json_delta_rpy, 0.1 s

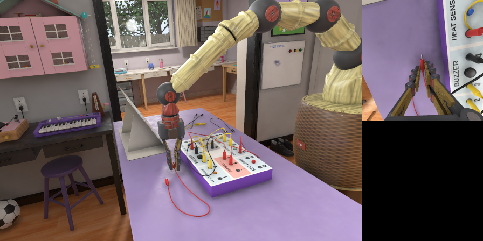R 777 87 39, 1 0 -100, -99 -10 -1, 11. Base. Camera 799 846 490, -8 -94 -34, -99 10 -6

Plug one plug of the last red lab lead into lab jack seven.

{"arm": {"position": {"x": -4.4, "y": 13.8, "z": 15.0}, "rotation": {"roll": 0.0, "pitch": 0.0, "yaw": 1.0}, "grip": 0.07}}
